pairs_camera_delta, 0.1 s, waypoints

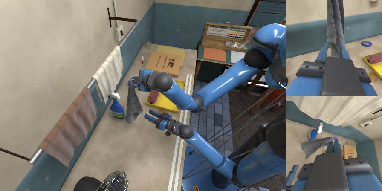R -44 -80 780, -55 -13 83, 8 -99 -11, 6. L 32 107 871, -83 -36 42, 55 -41 73, 41. Base. Camera 1845, -1 -66 -75

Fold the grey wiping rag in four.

R: position x=+0 y=+0 z=+0 rotation rx=+0.0 ry=-0.5 rz=-0.4 grip=-6 | L: position x=+1 y=+1 z=+0 rotation rx=+0.2 ry=+0.3 rz=-0.2 | base forward=+0 left=+0 turn_left=+0.0
